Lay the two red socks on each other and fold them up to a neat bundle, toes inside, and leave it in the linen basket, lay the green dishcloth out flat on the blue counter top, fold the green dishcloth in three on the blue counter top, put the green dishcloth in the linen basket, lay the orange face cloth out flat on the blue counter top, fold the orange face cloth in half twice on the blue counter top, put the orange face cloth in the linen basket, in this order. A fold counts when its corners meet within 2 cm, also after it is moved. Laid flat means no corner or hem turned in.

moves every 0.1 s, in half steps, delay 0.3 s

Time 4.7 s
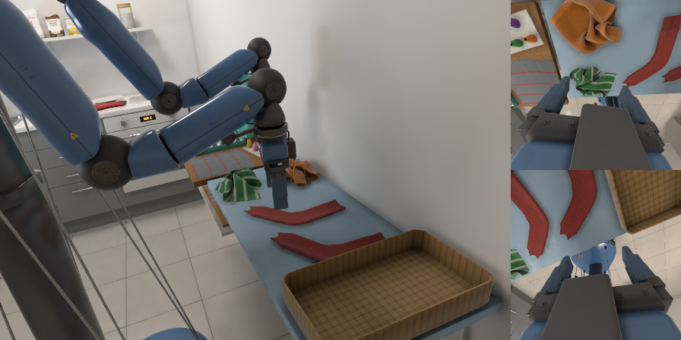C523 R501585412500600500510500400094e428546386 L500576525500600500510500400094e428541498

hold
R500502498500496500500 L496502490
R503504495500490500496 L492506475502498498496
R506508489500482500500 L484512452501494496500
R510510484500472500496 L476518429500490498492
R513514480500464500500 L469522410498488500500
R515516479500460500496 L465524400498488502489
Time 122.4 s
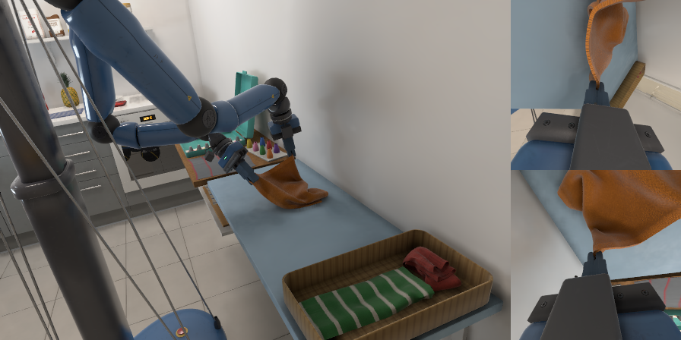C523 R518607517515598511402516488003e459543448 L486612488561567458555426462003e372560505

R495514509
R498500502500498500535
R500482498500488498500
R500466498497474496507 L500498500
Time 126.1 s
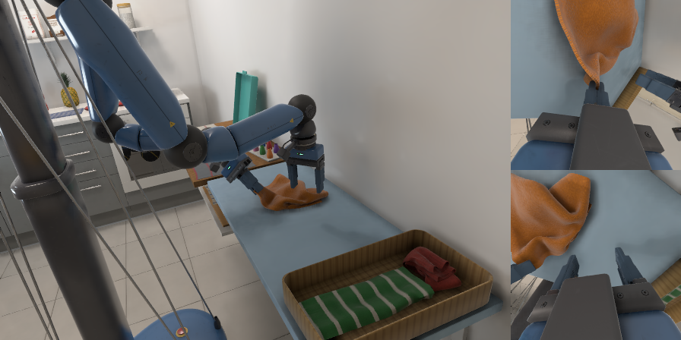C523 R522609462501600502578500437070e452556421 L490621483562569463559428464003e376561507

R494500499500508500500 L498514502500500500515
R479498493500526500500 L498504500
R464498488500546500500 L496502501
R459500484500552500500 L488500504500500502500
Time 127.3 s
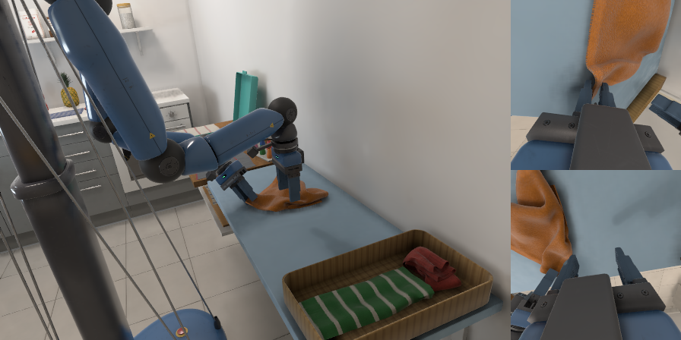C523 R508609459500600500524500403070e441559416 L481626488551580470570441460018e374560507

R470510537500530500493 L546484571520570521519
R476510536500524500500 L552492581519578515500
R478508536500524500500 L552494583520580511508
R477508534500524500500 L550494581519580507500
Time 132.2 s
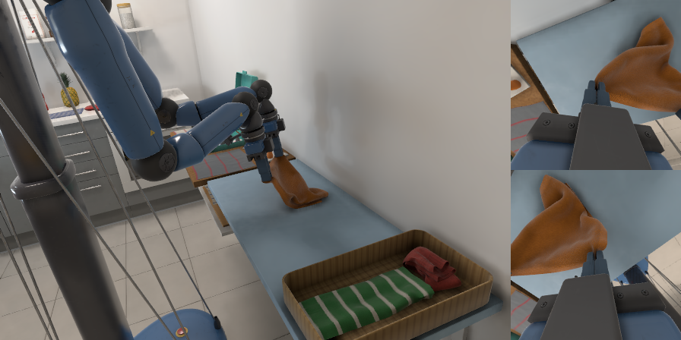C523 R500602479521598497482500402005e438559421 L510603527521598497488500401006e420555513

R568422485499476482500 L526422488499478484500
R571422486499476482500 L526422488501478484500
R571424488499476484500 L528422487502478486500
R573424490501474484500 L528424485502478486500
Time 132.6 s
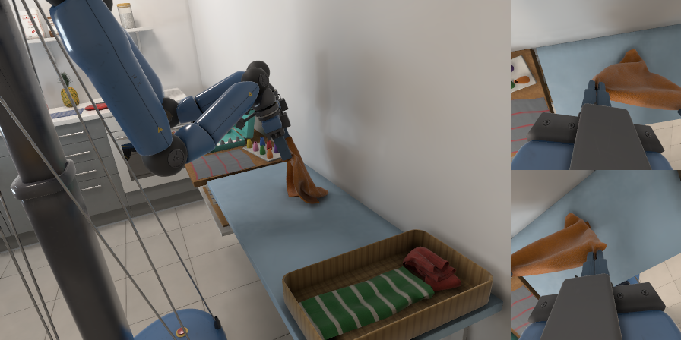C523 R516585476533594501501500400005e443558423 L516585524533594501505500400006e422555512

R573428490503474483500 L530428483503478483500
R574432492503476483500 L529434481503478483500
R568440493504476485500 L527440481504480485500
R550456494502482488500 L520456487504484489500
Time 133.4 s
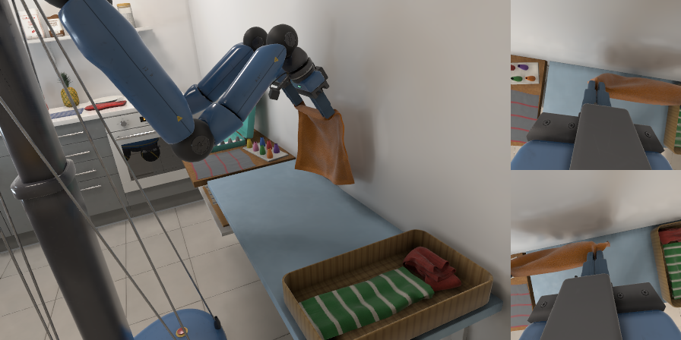C523 R544558472549585518534500406005e458552426 L527558518550585517533500406006e430551507

hold
hold
hold
hold
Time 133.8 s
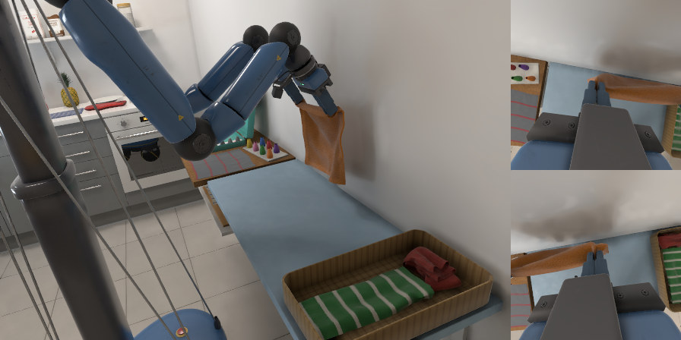C523 R544558472550585518534500406005e459552426 L527558518550585518534500406006e430551507

hold
hold
hold
hold
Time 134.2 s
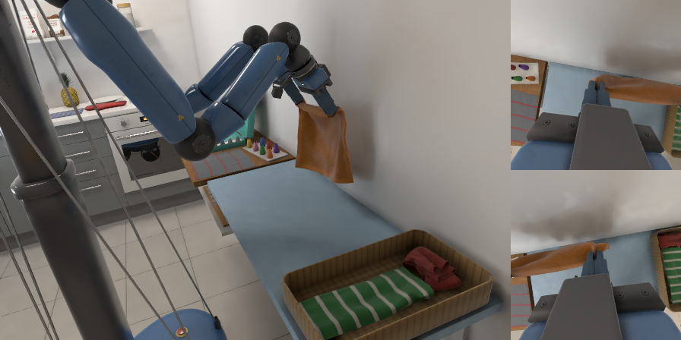C523 R544558472550585518534500406005e459552426 L527558518550585518534500406006e430551507

hold
hold
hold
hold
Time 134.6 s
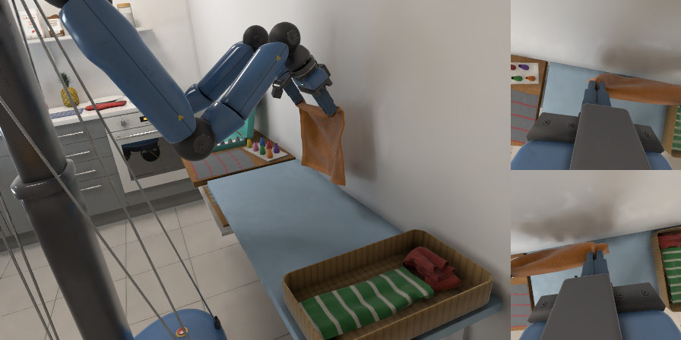C523 R544558472550585518534500406005e459552426 L527558518550585518534500406006e430551507

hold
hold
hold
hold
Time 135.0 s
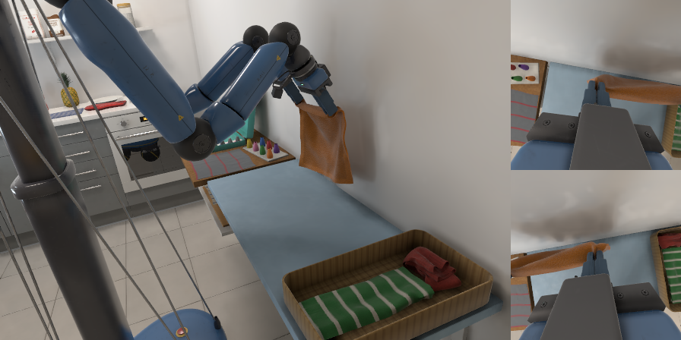C523 R544558472550585518534500406005e459552426 L527558518550585518534500406006e430551507

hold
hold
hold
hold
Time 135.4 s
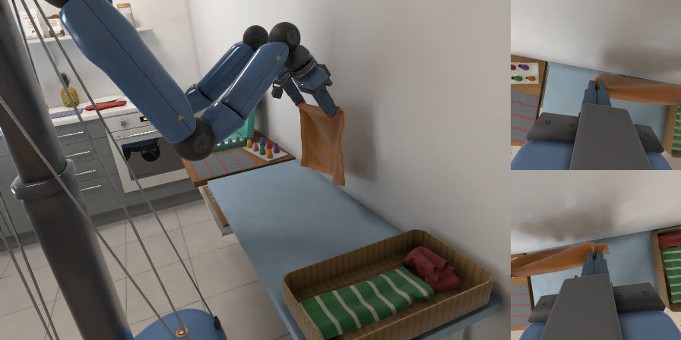C523 R544558472550585518534500406005e459552426 L527558518550585518534500406006e430551507

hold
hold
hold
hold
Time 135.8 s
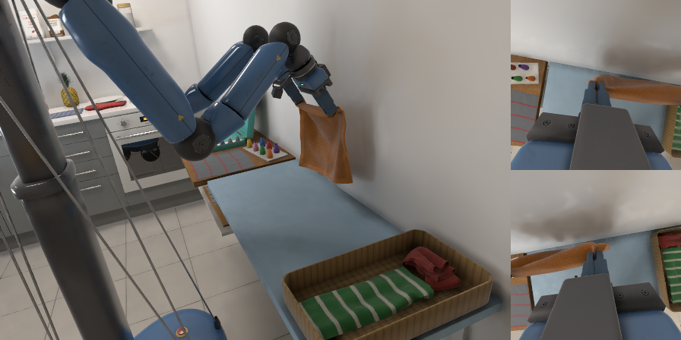C523 R544558472550585518534500406005e459552426 L527558518550585518534500406006e430551507

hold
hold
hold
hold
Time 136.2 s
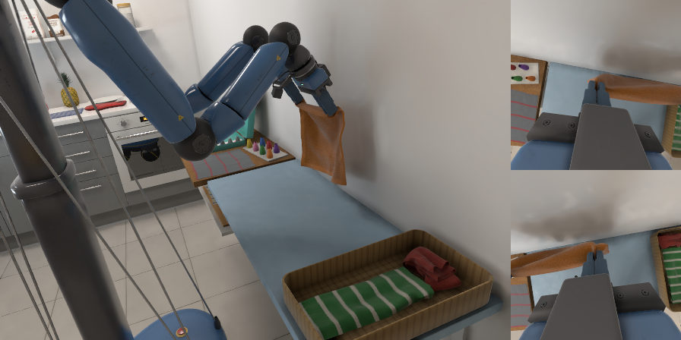C523 R544558472550585518534500406005e459552426 L527558518550585518534500406006e430551507

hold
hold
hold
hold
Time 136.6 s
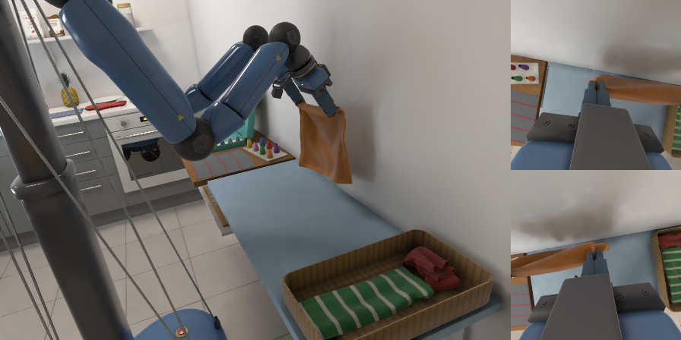C523 R544558472550585518534500406005e459552426 L527558518550585518534500406006e430551507

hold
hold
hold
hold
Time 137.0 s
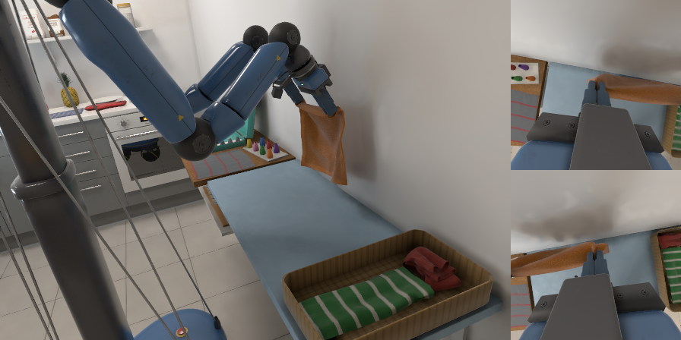C523 R544558472550585518534500406005e459552426 L527558518550585518534500406006e430551507

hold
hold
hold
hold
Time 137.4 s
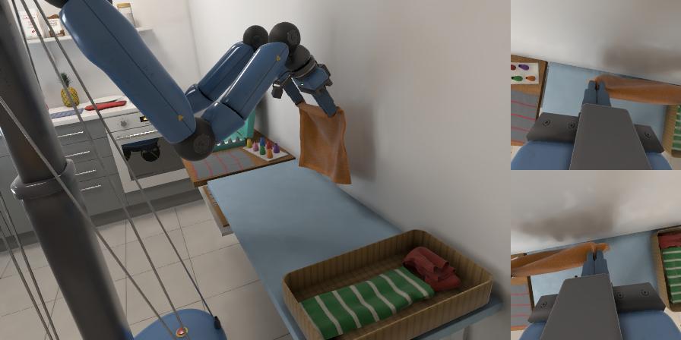C523 R544558472550585518534500406005e459552426 L527558518550585518534500406006e430551507

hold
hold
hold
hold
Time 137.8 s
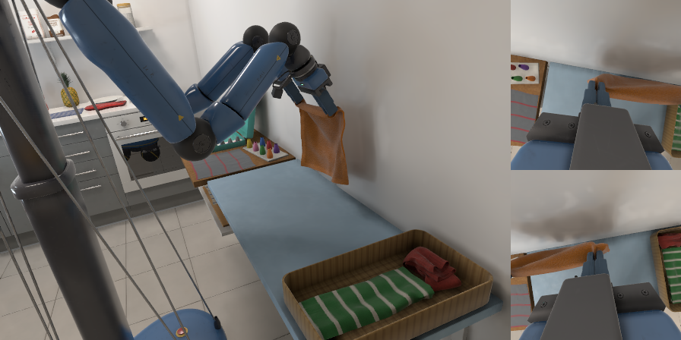C523 R544558472550585518534500406005e459552426 L527558518550585518534500406006e430551507

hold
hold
R500520500498500502500 L500520500498500502500
R500544500497500507500 L498544500497500507500
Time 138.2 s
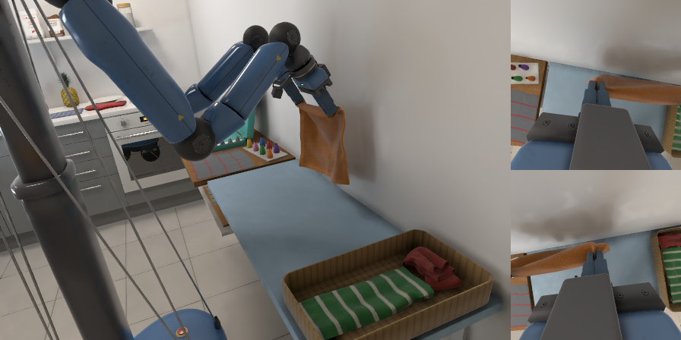C523 R544558472550585518534500406005e459552426 L527558518550585518534500406006e430551507

R493568497496500513500 L494568499496500513500
R487584494494500515500 L487584496494500515500
R470588489493500519500 L470588489493500519500
R448586482492500524500 L450586482492500524500
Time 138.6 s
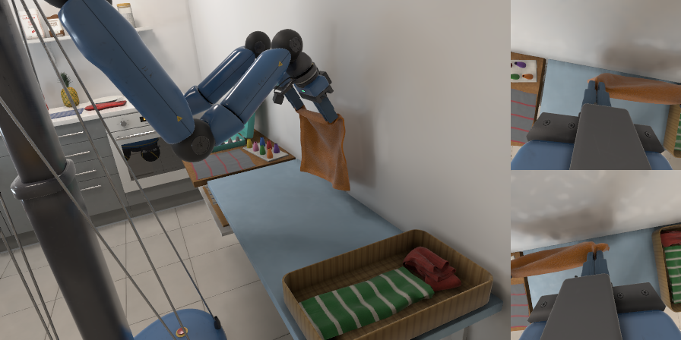C523 R544567472545588516534500406005e457553425 L527567518545588516534500406006e429552507

R438584478492500524500 L437584476492500526500
R433582477492500524500 L433582475492498524500
R433582475492500524500 L431582477492498524500
R433582477491498522500 L433582477491500522500
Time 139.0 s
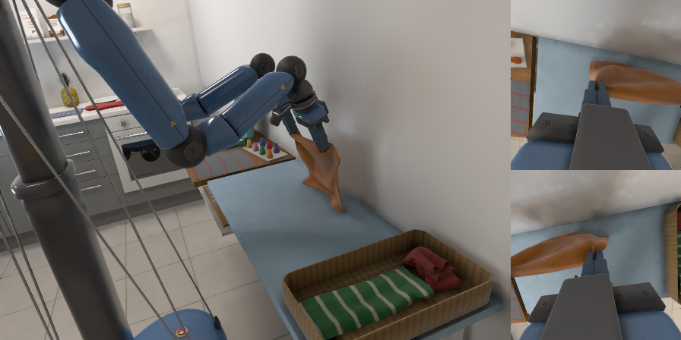C523 R534587469530595511534500406005e452556422 L517587514530595511534500406006e423554507

R433584477493498521500 L433584477491500522500
R433582477493500521500 L433582477491500520500
R433580475493500519500 L433580477493500519500
R431576475493500517500 L431576475495500517500
